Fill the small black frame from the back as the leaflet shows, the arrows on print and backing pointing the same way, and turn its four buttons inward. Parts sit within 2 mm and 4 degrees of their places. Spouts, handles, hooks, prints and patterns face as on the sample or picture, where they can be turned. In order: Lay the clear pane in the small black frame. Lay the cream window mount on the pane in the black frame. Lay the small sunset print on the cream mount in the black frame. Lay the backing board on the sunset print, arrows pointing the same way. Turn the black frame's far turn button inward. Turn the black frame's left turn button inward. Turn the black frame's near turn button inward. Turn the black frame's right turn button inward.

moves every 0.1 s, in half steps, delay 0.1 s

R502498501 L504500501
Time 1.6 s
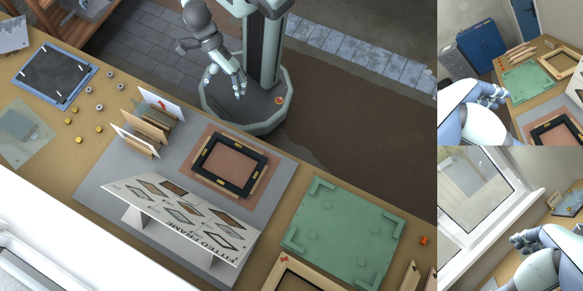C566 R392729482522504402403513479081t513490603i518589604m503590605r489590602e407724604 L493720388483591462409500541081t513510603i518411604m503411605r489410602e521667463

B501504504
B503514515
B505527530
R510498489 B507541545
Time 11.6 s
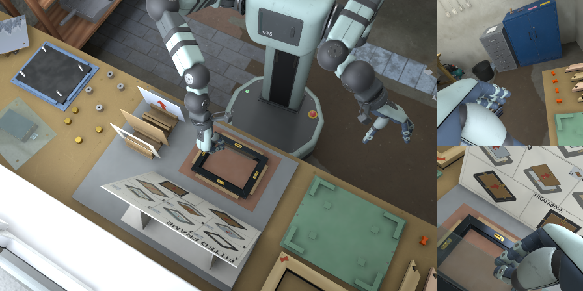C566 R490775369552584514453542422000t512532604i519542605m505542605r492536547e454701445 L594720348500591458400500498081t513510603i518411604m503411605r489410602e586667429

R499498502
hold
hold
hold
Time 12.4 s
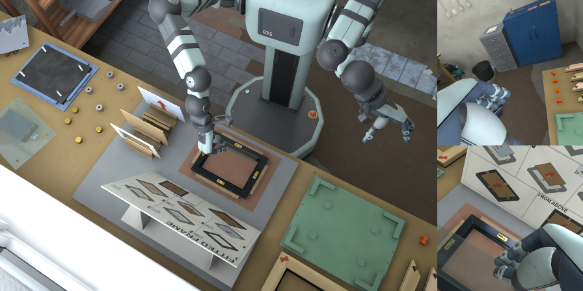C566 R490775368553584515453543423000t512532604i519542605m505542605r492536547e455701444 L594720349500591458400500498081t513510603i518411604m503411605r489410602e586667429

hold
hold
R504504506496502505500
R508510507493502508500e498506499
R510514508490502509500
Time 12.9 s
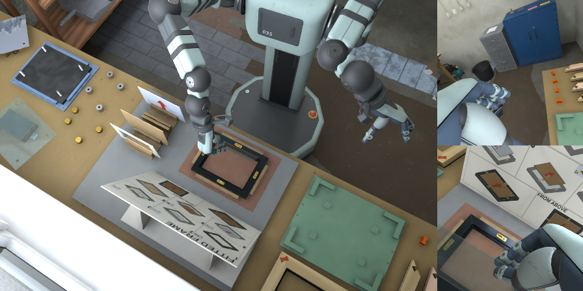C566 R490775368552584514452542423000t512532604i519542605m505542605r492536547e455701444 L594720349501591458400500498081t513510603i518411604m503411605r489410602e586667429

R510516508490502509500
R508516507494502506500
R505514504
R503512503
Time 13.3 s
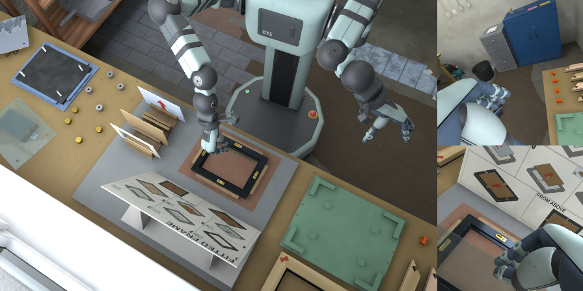C566 R492779369547588508449535421000t512532604i519542605m505542605r492536547e455702444 L594720349500591458400500498081t513510603i518411604m503411605r489410602e586667429

R501508503499502497500
R503506503498502495500
R503504503496502494500
R501504504496502494500t502515494i499493497
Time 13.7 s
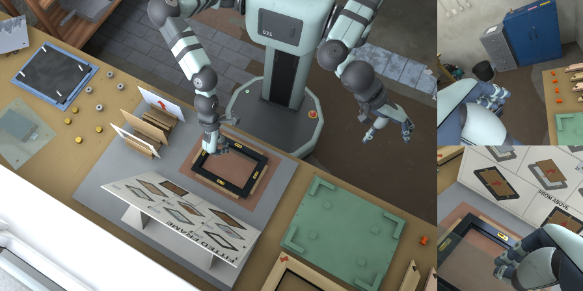C566 R492781369549587507449535422000t512532604i519542605m505542605r492536547e454703444 L594720349500591458400500498081t513510603i518411604m503411605r489410602e586667429

R497506508
R497508509498500495500
R497508509i499495498
R501504509
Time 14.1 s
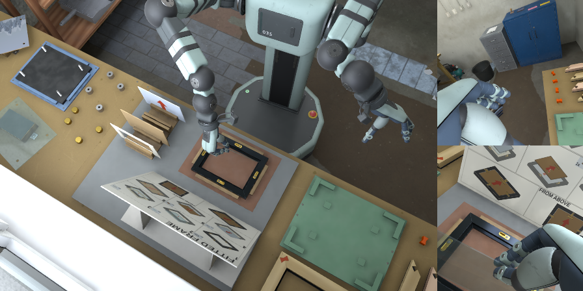C566 R492783370552586505449535421000t512532604i520540605m505542605r492536547e451705445 L594720349500591458400500498081t513510603i518411604m503411605r489410602e586667429

R503500510
R503500510
hold
hold
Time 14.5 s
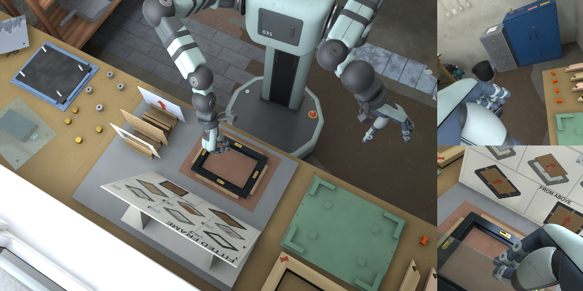C566 R492783371552585504450535421000t513531604i521540605m505542605r492536547e450705446 L594720349500591458400500498081t513510603i518411604m503411605r489410602e586667429

hold
R501498503
R501494503502500501500
R501496503503502499500
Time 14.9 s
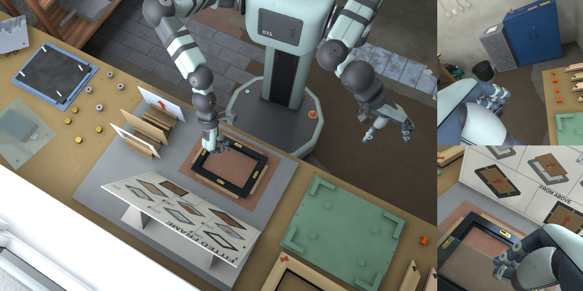C566 R492783371552585505450535421000t513531604i521540605m505542605r492536547e450705446 L594720349500591458400500498081t513510603i518411604m503411605r489410602e586667429

R501498503505504498500
R499500504506506496500
R499500504506506496500
R499504504505504498500
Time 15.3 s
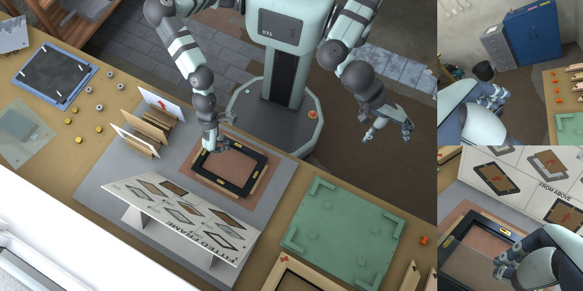C566 R492783372554584506448538424000t512531604i521540605m505542605r492536547e451705445 L594720349500591458400500498081t513510603i518411604m503411605r489410602e586667429

R501504503503502499500
R501502503
R501500503
hold
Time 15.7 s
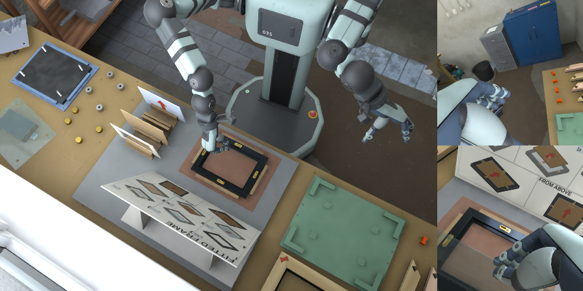C566 R492784372555583507447541426000t513532604i521540605m505542605r492536547e451705445 L594720349500591458400500498081t513510603i518411604m503411605r489410602e586667429

hold
Rt503516494
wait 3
R501502503t501509497i499498499m500497498
R500502500t499500500i500501500m500499500
R499504497t500499500m500501500
R497504497
R498506495t500500499i500502501m500502500
R496506494501498503500i500503501m500502500
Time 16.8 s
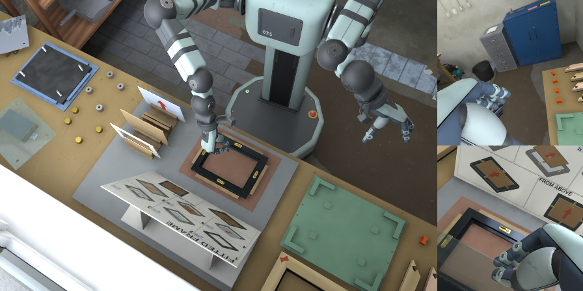C566 R492784371555583507447541425000t513529605i520540605m505542605r492536547e451706444 L594720349500591458400500498081t513510603i518411604m503411605r489410602e586667429

R496510494502492507500t500496499i501507501m500505500
R496512494502486511500t500492500i499514500m500509500r500499504
R494516494502482513500t500489500i501518499m500512500r500499505
R493520491503482516500i500514499m500511500r500500505
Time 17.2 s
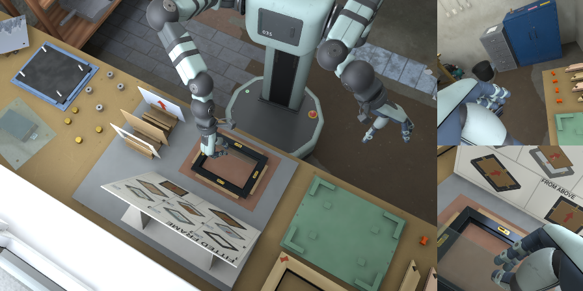C566 R491787370551586511450540423009t513525604i520546607m505548605r492536547e453706442 L594720349501591458400500498081t513510603i518411604m503411605r489410602e586667429

R491530484505486521500t500496500i500507499r500500502
R490540480507488524500t500500501r500500502
R492544480508490524500t500502500m501501500r500500503
R496542482509492522500t500502500r500499504
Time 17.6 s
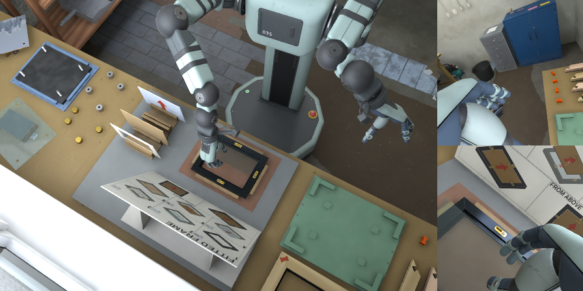C566 R488792366537591519453535419028t513518604i520559605m505558605r492535552e461708436 L593720349501591458400500498081t513510603i518411604m503411605r489410602e586667429

R495534483509492518500r500499503
R493526485508494513500
R491520488505496510500
R493514489
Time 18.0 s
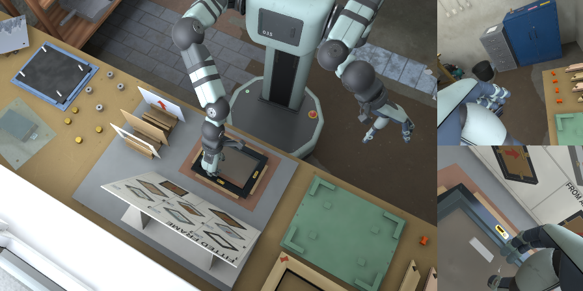C566 R486800362523594527453535419026t513520604i520559605m506559605r492534556e471713429 L594720349500591458400500498081t513510603i518411604m503411605r489410602e586667429

R493510491
R493504491500500500500
R492502493
R493500491
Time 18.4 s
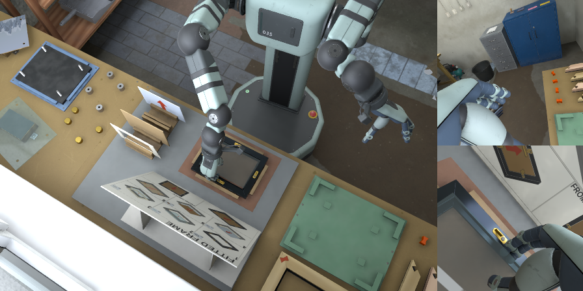C566 R485802360520594528453534419026t513520604i520559605m506559605r492534556e474716427 L594720349500591458400500498081t513510603i518411604m503411605r489410602e586667429

R493498491
R493498491
R495498496
R498498499
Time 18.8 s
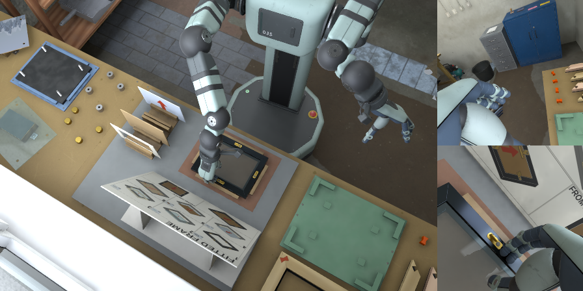C566 R483802357520594528453534419026t513520604i520559605m506559605r492534556e475717426 L594720349500591458400500498081t513510603i518411604m503411605r489410602e586667429

hold
hold
R496478505496500499500
R489454507492502497500
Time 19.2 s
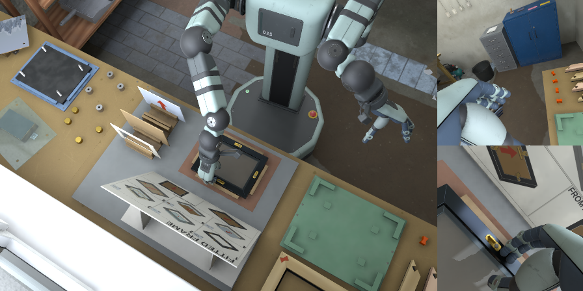C566 R483802357520594528453534419026t513520604i520559605m506559605r492534556e475717426 L594720349500591458400500498081t513510603i518411604m503411605r489410602e586667429

R465436515489502494500
R440432528487502493500
R423430532486504493500
R418430535486504493500e425464563
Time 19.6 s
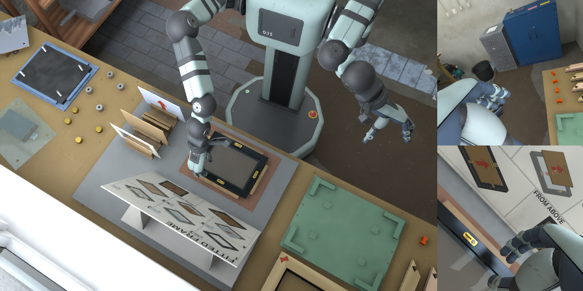C566 R476791359523595521453530417026t513520604i520559605m506559605r492534556e466709433 L594720349500591458400500498081t513510603i518411604m503411605r489410602e586667429

R416430534487502493500e428472566
R415432536487502493500
R413440537486502493500
R408452540486504493500
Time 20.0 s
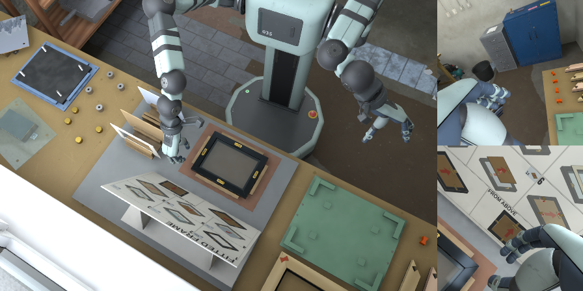C566 R457776367529595510452524415026t513520604i520559605m506559605r492534556e451701447 L593720349501591458400500498081t513510603i518411604m503411605r489410602e587667429

R401466542487504493500
R398480543487504493500
R398494545487502493500
R398502545487502493500
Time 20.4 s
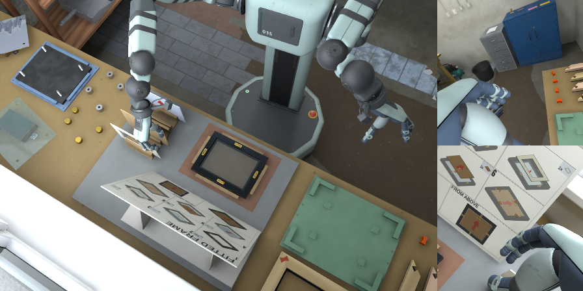C566 R439770373534594501451519415026t513520604i520559605m506559605r492534556e439701462 L593720349500591458400500498081t513510603i518411604m503411605r489410602e587667429

R400506543487502493500
R407506542489504496500
R424504535491504497500
R445502525492502497500
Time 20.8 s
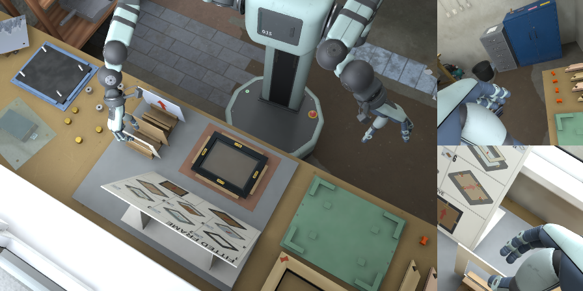C566 R416771383538592492450513414026t513520604i520559605m506559605r492534556e431706473 L593720349501591458400500498081t513510603i518411604m503411605r489410602e586667429

R472500514
hold
R502498501
hold
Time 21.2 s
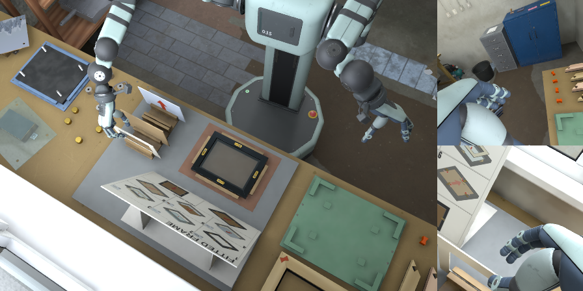C566 R410771385539591489450511414026t513520604i520559605m506559605r492534556e429708476 L593720349501591458400500498081t513510603i518411604m503411605r489410602e586667429

R504500501t500501500m500498500
R503512503499500502500t500505500i500496500m500495500
R502526505497500503500
R500532506t500504500m500495500
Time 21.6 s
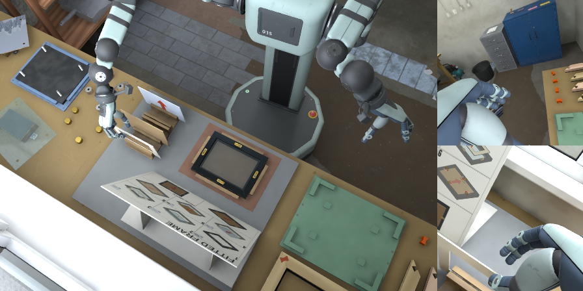C566 R410773385538592489450511414021t513522604i520557605m506556605r492534556e429709476 L593720349501591458400500498081t513510603i518411604m503411605r489410602e586667429

R501528504t500504500i500496500m500495500
R503524503t500504500m500495500
R504522501t500504500i500496500m500495500
R504512501t500504500i500496500m500495500
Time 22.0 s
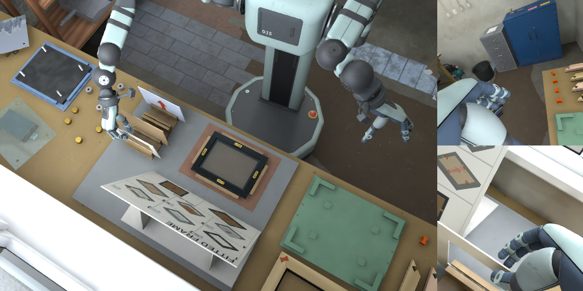C566 R410779386538592488450510414012t513527604i520553605m506550605r492534556e428712477 L593720349501591458400500498081t513510603i518411604m503411605r489410602e586667429

Rt500504500i500496500m500495500
Rt500504500i500496500m500495500
Rt500504500i500496500m500496500
Ri500496500m500499500
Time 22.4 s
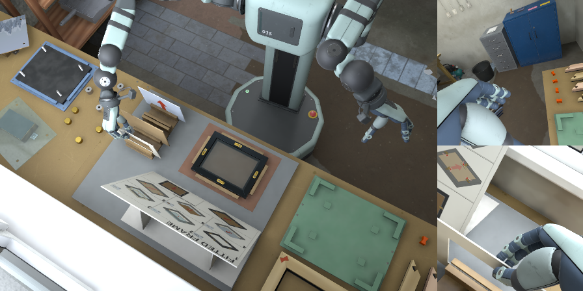C566 R410781386538592488450510414002t513531605i520548605m506544606r492534556e428712477 L593720349501591458400500498081t513510603i518411604m503411605r489410602e586667429

Rt500499500i500495500
Rt500502499i500497500m499498499
R504496499t500507498i499499499m499495498r500500499
Rt501513496i498497498m499493497r500500497
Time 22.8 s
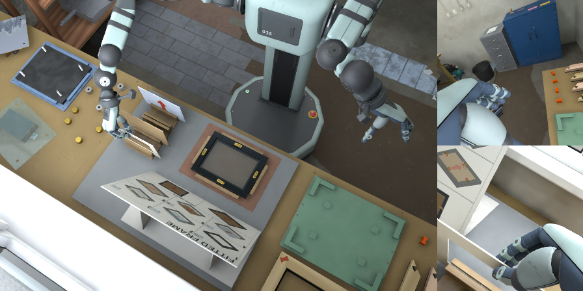C566 R410780385538592488450510414000t513531605i520544605m505544606r492534556e428712477 L593720349501591458400500498081t513510603i518411604m503411605r489410602e586667429

Rt501516494i498496497m499492496
hold
Rr500500498
Rt502513495m500491495r500500498
R502494501r500500498
R502484501
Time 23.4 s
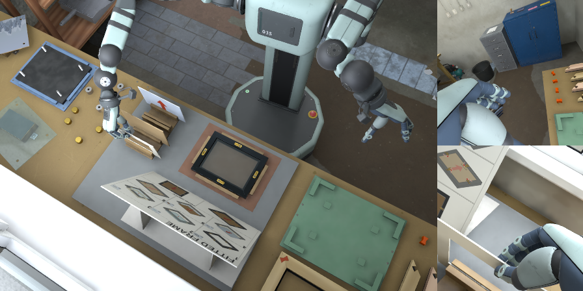C566 R411780385538592488450510414000t512534604i519544604m504544606r492534552e428712477 L593720349501591458400500498081t513510603i518411604m503411605r489410602e586667429

R502468501r500500498
R504452499
R508438496e510480497
R527444482t501513495i500496499r500501498e513480488
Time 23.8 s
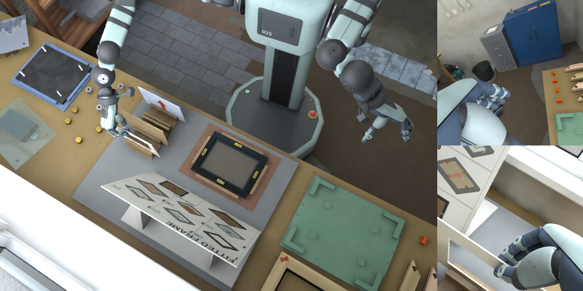C566 R411775385538592488450509414000t513534604i519544604m506543606r492534550e429710477 L593720349501591458400500498081t513510603i518411604m503411605r489410602e586667429

R561466464502500501500e517482470
R587486450504500499500
R600494444
R603496443503500499500t500513495m499493496r500501499
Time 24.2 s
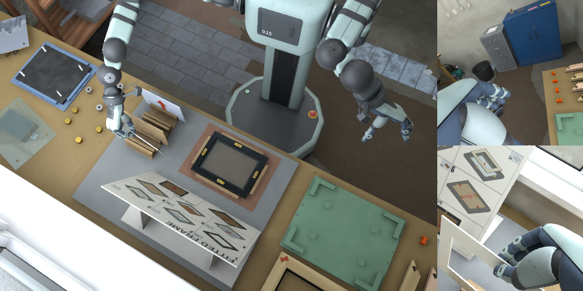C566 R421767379538592489450511414000t513534604i520544605m506543605r492535548e432706473 L593720349501591458400500498081t513510603i518411604m503411605r489410602e586667429

R603498443503500499500
R601500446505500498500
R604500450505500498500
R608504464508500494500
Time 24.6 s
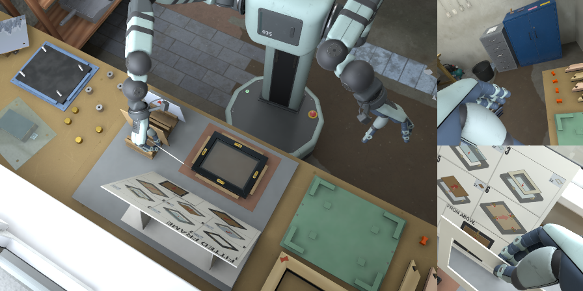C566 R442767367539592492450514414000t513534604i520544605m506543605r492536547e439703461 L593720349501591458400500498081t513510603i518411604m503411605r489410602e586667429

R611510486513500492500
R611514505520500490500
R611518516523500489500e537500460
R608516519523500489500e535504461
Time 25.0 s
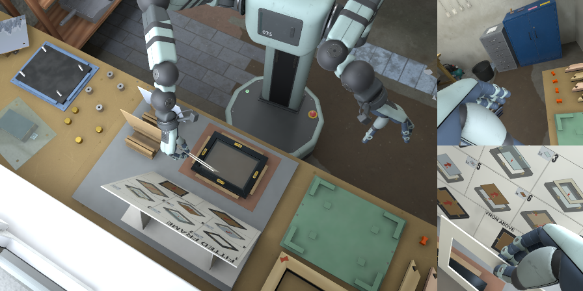C566 R464770363544590501451524416000t513534604i520544605m506543605r492536547e448700451 L593720349501591458400500498081t513510603i518411604m503411605r489410602e586667429

R601518520520500490500
R587514518518500491500
R569512516515500493500
R545506510510500495500
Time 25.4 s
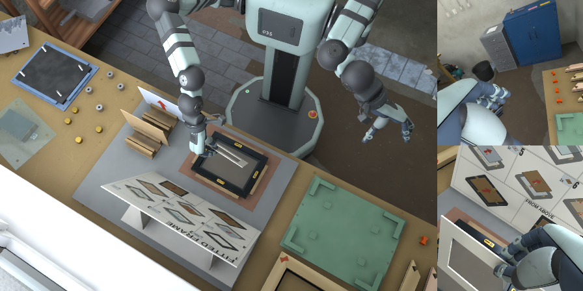C566 R485774367550586513453540421000t513534604i520544605m506543605r492536547e455701444 L594720349501591458400500498081t513510603i518411604m503411605r489410602e586667429

R520502505
hold
hold
hold
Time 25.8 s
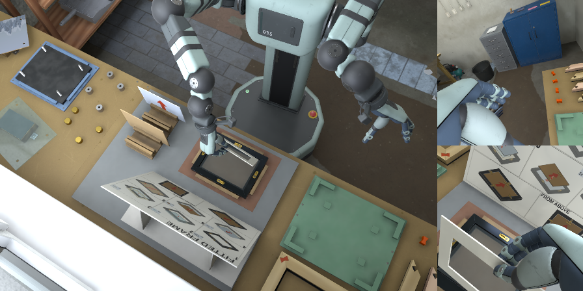C566 R491775368551584517454544423000t513534604i520544605m506543605r492536547e457701442 L594720349500591458400500498081t513510603i518411604m503411605r489410602e586667429

hold
R499498504
hold
R497498503t499513495
hold
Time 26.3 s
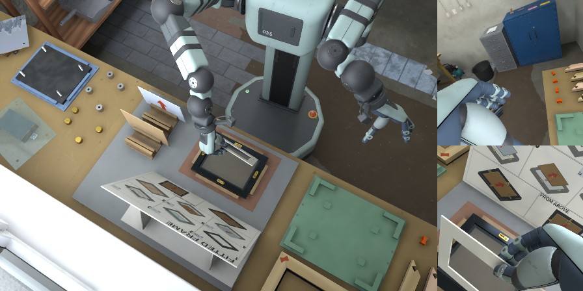C566 R491775368551584517454544423000t513534604i520544605m506543605r492536547e457701443 L594720349500591458400500498081t513510603i518411604m503411605r489410602e586667429

hold
hold
R502504505496498501500
R504510508489494500500
R502514511485492499500
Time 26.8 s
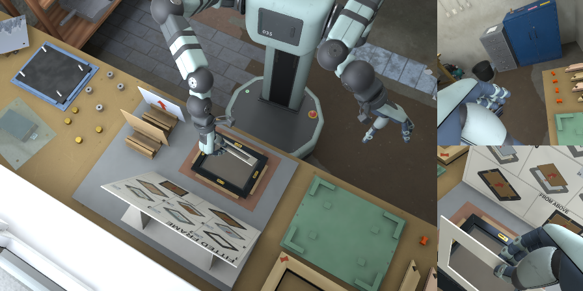C566 R491775368551584517454543423000t513534604i520544605m506543605r492536547e456701443 L594720349500591458400500498081t513510603i518411604m503411605r489410602e586667429

R502514513485490501500
R503516510489492500500
R504516508494496500500
R502516505
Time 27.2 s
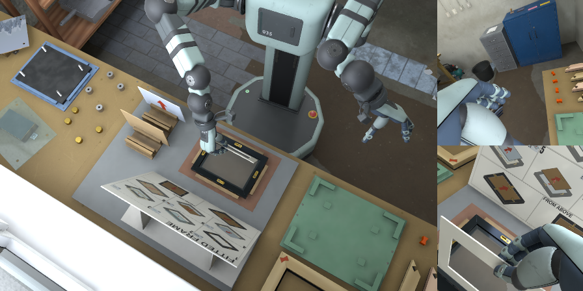C566 R491778370550586512458536417000t513534604i520544605m506543605r492536547e452702445 L593720349501591458400500498081t513510603i518411604m503411605r489410602e586667429

R503512503498500499500
R504506501497502497500
R503504503496502494500
R501504504496502494500
